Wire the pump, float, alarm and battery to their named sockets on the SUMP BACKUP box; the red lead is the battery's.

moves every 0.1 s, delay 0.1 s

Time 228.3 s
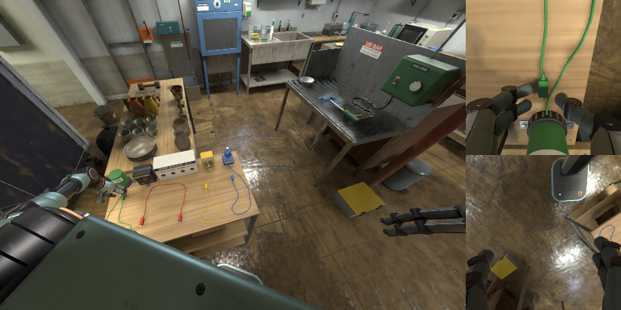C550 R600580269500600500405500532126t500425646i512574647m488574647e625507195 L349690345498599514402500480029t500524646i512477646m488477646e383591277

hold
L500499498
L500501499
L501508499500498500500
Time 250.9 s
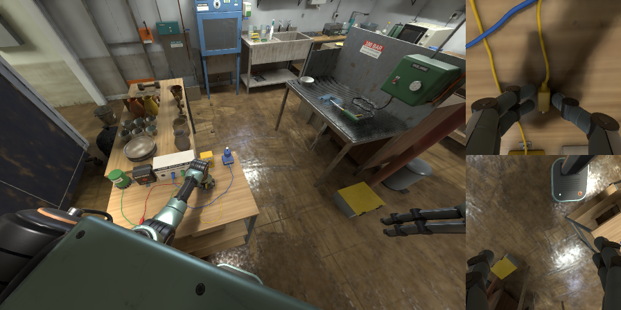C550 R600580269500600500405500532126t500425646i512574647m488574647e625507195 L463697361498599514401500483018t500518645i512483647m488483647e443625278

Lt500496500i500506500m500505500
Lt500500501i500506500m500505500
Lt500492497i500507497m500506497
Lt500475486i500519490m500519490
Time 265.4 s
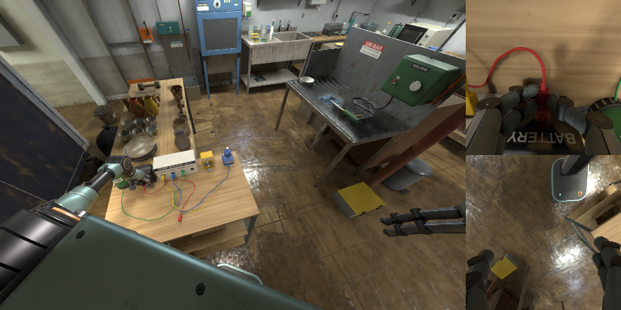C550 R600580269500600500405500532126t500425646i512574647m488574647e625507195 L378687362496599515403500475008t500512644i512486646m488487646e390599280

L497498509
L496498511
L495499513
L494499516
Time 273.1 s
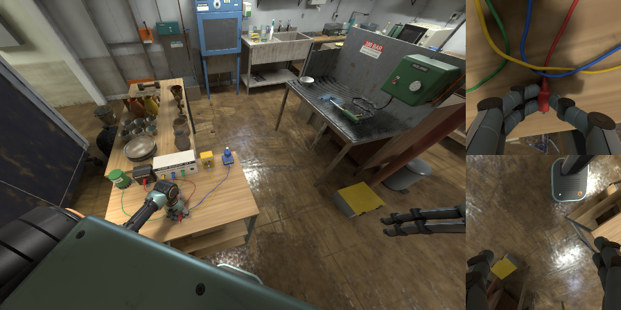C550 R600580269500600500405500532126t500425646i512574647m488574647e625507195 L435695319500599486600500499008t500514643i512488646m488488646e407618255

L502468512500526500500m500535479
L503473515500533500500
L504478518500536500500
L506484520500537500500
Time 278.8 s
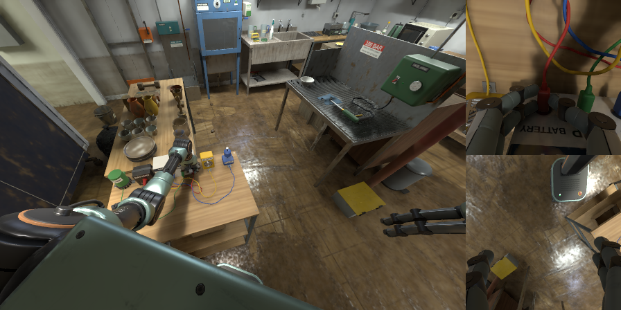C550 R600580269500600500405500532126t500425646i512574647m488574647e625507194 L442687381497600509405500470012t500515644i512486646m488486647e433614299

Lt500504500i500497500m500497500
Lt500515501i500485500m500486500
L500498498i500485500m500484500
L501488493t500510501i500488500m500488500
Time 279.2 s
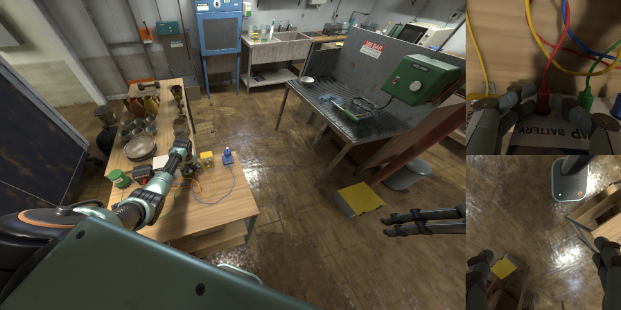C550 R600580269500600500405500532126t500425646i512574647m488574647e625507195 L442687381497600508405500470028t500524644i512478647m488478647e433615298

L503477487t500504501
L505467478503500501500t500502501
L508463472506500501500
L509462467507500502500
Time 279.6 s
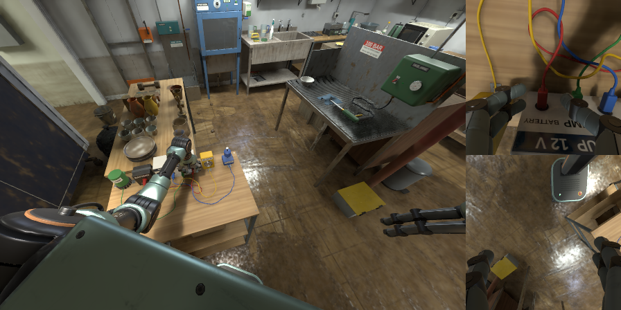C550 R600580269500600500405500532126t500425646i512574647m488574647e625507194 L444676374496599512405500470044t500531645i512470647m488469647e427619288

L509464466508500503500
L508469469506500502500
L507475475504500501500
L503485486
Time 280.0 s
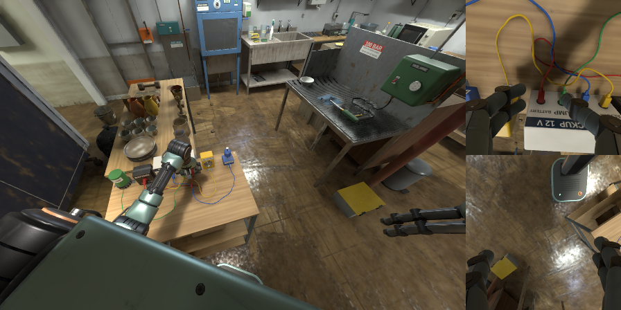C550 R600580269500600500405500532126t500425646i512574647m488574647e625507195 L448662362493597522405500470045t500532646i512470647m488469647e423622276

L501495495501500500500
hold
hold
L484506504499500500500t500495500i500504500m500504500
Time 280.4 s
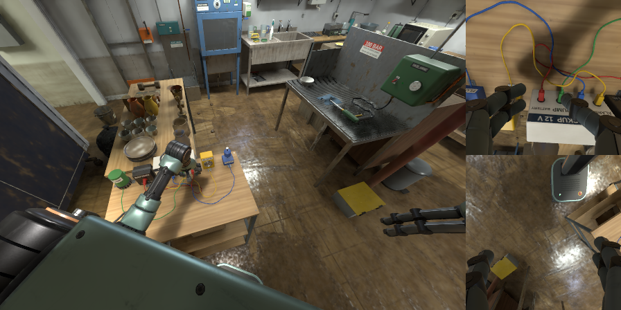C550 R600580269500600500405500532126t500425646i512574647m488574647e625507195 L449659359493597524405500470045t500532646i512470647m488469647e422622275

L468512509498501500500i500505500m500505500
L457517513497501499500t500495500i500505500m500505500
L453519515497501498500t500495500i500505500m500505500
L453519516496501498500t500498500i500502500m500502500
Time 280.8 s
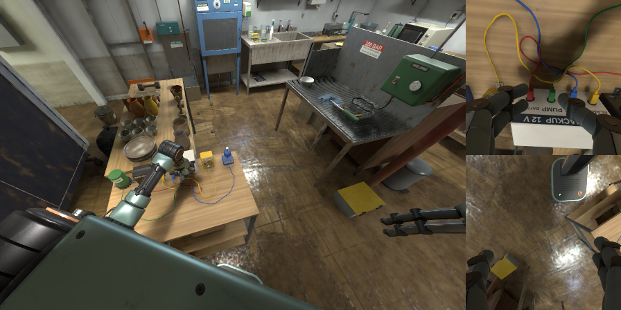C550 R600580269500600500405500532126t500425646i512574647m488574647e625507195 L435665364494598520404500471035t500527646i512474647m488474647e409615279

L455520515496501499500t500488497i500509498m500509498
L464526513497501499500t500498500i500503500m500503500
L476530511498501499500t500488497i500509498m500509498
L487529508499501500500t500503501i500499501m500499501
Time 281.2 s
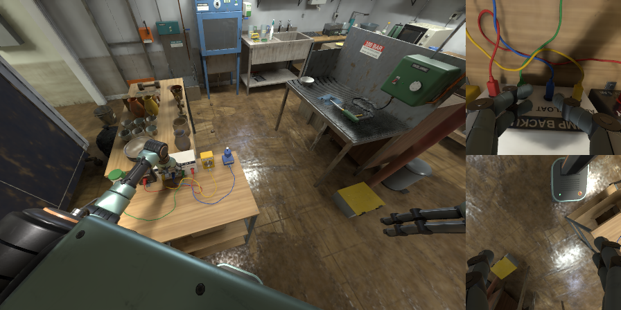C550 R600580269500600500405500532126t500425646i512574647m488574647e625507195 L417678371496599514404500472021t500519645i512480646m488480646e407611285

L496523505i500498501
L499516502
L499511501t500503501
L500505500500500500500
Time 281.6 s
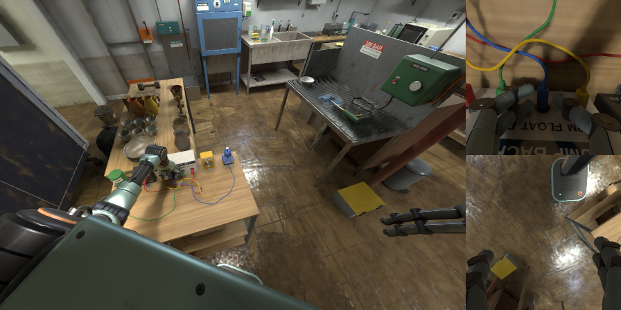C550 R600580269500600500405500532126t500425646i512574647m488574647e625507195 L415686373496599514404500473025t500521645i512479647m488479647e411613287

hold
hold
L499499500t500496500i500505500m500504500
L499499501t500495500m500505500
Lt500495500i500505500m500505500
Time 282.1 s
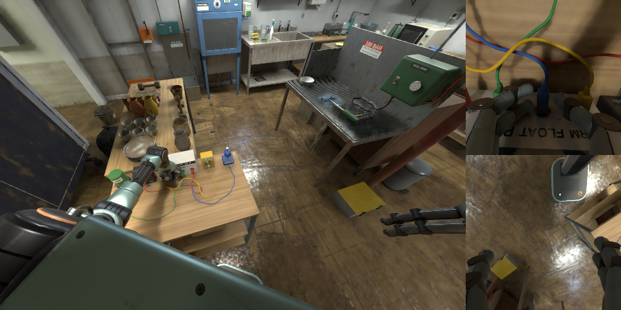C550 R600580269500600500405500532126t500425646i512574647m488574647e625507195 L415687373496599514404500473023t500521646i512481647m488480647e412613288

Lt500495500i500506500m500505500
Lt500495500i500505500m500505500
Lt500495500i500506500m500506500
Lt500492496i500507497m500507497
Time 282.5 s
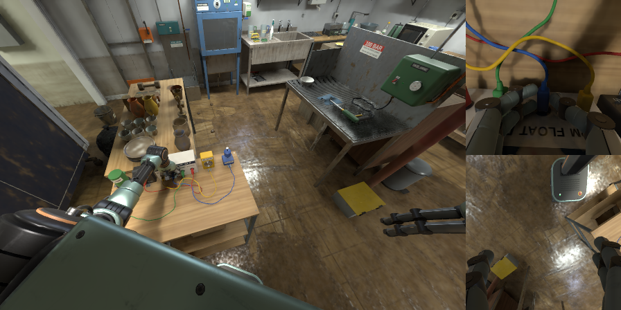C550 R600580269500600500405500532126t500425646i512574647m488574647e625507195 L416687373496599514404500473013t500516646i512485647m488485647e412613288

Lt500475486i500520490m500519490
L499499499t500462473i500531482m500531482
L499498502t500459469i500534479m500534479
L498498505t500460470m500534480
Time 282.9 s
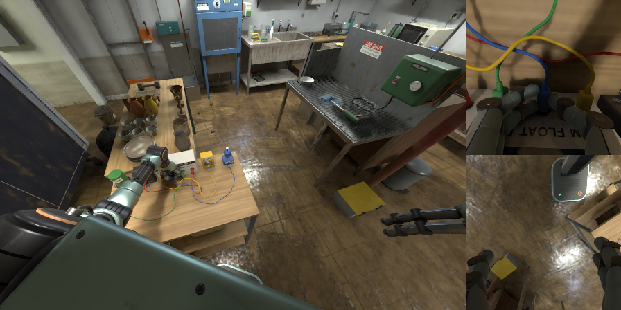C550 R600580269500600500405500532126t500425646i512574647m488574647e625507195 L415687373496599513404500473009t500513644i512487646m488487646e412612288

L497498508t500461471i500534480
L497498511
L496498513
L495498515
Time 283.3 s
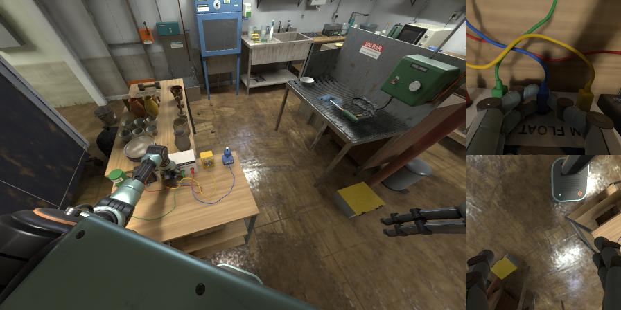C550 R600580269500600500405500532126t500425646i512574647m488574647e625507196 L415687376496599512404500473008t500512644i512487646m488486646e413612292

L495498515
hold
hold
L498498508
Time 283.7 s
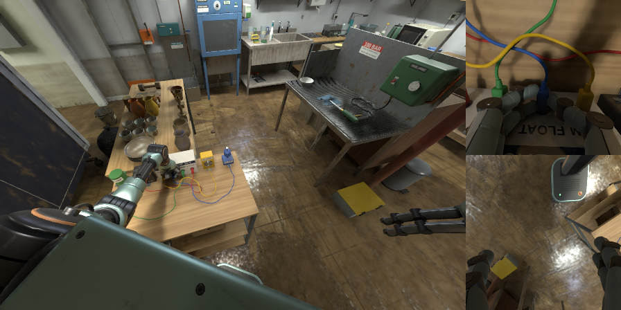C550 R600580270500600500405500532126t500425646i512574647m488574647e624507197 L414687377497599511404500473008t500512644i512487646m488486646e413612294

L499498501
L500498498
L501498497
L501498497
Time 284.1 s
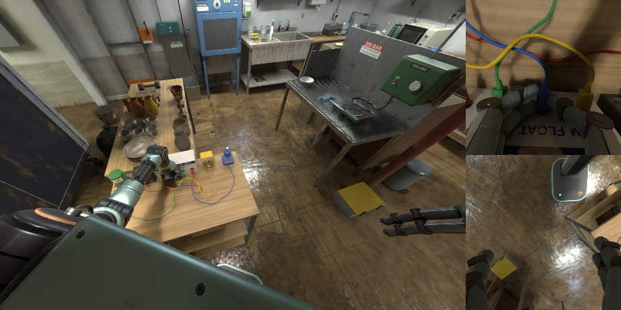C550 R600580269500600500405500532126t500425646i512574647m488574647e625507195 L415687374496599513404500473008t500512644i512487646m488486646e412612288

hold
hold
hold
L500498498t500469480i500527486m500527486
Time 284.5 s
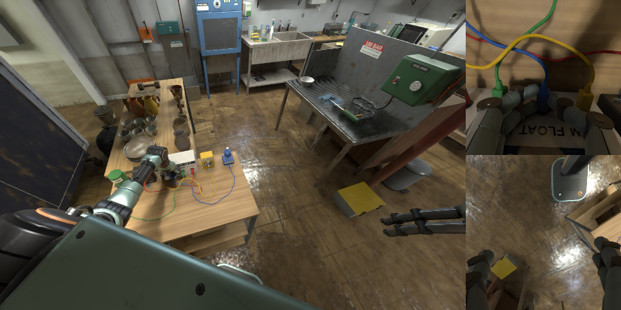C550 R600580269500600500405500532126t500425646i512574647m488574647e625507194 L415687373496599514404500473008t500512644i512487646m488486646e412612288

L500498499t500488495i500510497m500510497
Lt500501500i500499500m500499500
Lt500502500i500498500m500498500
Lt500503500i500497500m500497500
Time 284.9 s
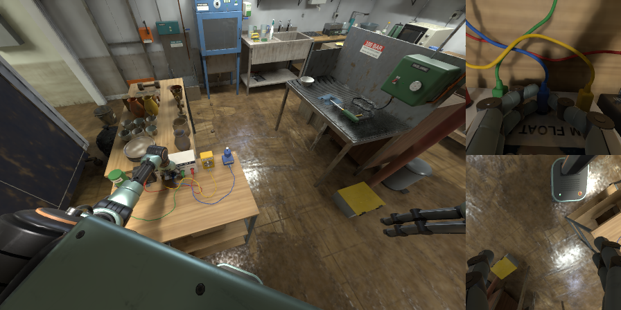C550 R600580269500600500405500532126t500425646i512574647m488574647e625507195 L415687374496599514404500473012t500515645i512485647m488485647e412612288

Lt500503499i500497499m500497499
Lt500513500i500488499m500488499
L500497498t500515501i500486500m500487500
L502488492t500512501
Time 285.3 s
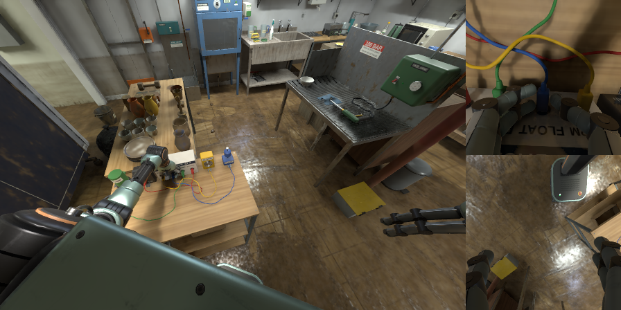C550 R600580269500600500405500532126t500425646i512574647m488574647e625507195 L415687374496599514404500473027t500522644i512478646m488478646e412612288

L503477486
L505468478502500501500
L507462472504500501500
L508463468505500501500m500499500
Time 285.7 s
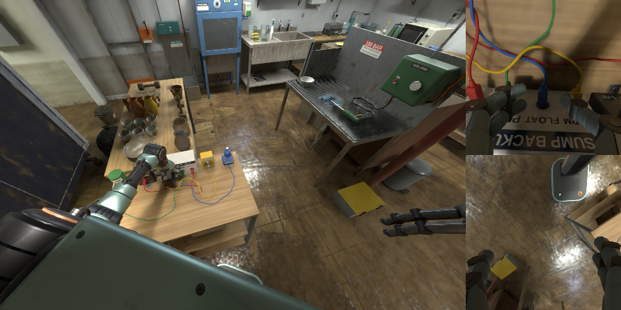C550 R600580269500600500405500532126t500425646i512574647m488574647e625507194 L417676367495599516404499473043t500531645i512470647m488470647e400609278

L509464466505500501500
L509468469504500501500
L507475475503500500500
L504485485
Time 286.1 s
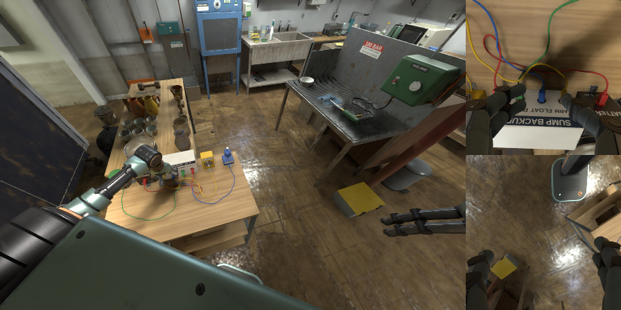C550 R600580269500600500405500532126t500425646i512574647m488574647e625507195 L421662354493597523404500473044t500531645i512470647m488470647e385596272

hold
hold
hold
L500499499
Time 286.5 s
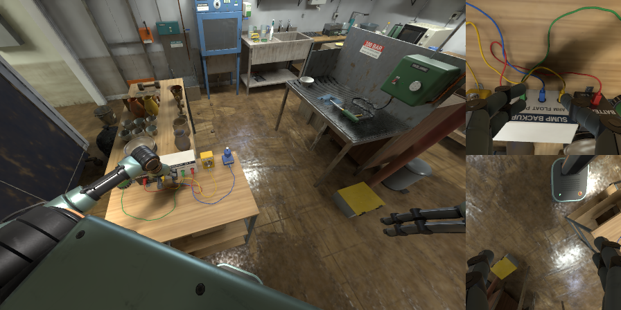C550 R600580269500600500405500532126t500425646i512574647m488574647e625507195 L422659352494597524404500473044t500531645i512470647m488470647e383594271

hold
hold
hold
hold
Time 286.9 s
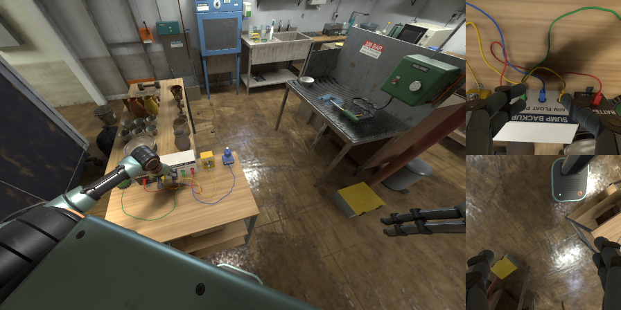C550 R600580269500600500405500532126t500425646i512574647m488574647e625507195 L422659352494597524404500473044t500531645i512470647m488470647e383594271

hold
hold
hold
hold
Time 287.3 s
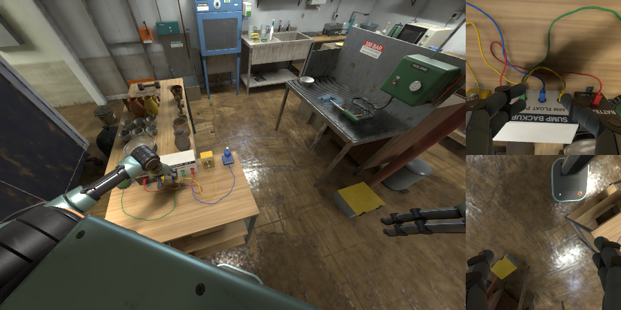C550 R600580269500600500405500532126t500425646i512574647m488574647e625507195 L422659352494597524404500473044t500531645i512470647m488470647e383594271

hold
hold
hold
hold
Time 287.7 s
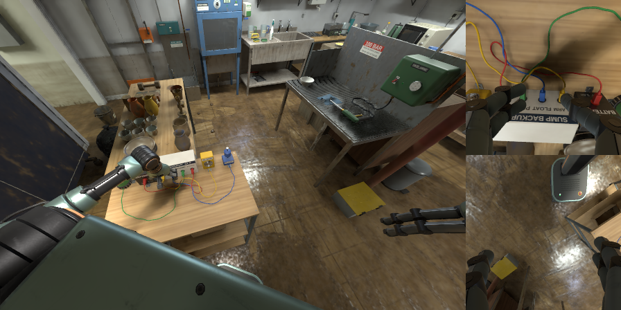C550 R600580269500600500405500532126t500425646i512574647m488574647e625507195 L422659352494597524404500473044t500531645i512470647m488470647e383594271

done
